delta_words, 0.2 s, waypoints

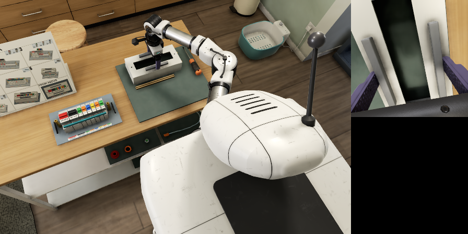R -31 1032 829, 0 100 0, -41 0 91, 98. Base. Camera 1118, 7 89 44, 100 -8 0

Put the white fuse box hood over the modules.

R up 1 close 10 B500500500
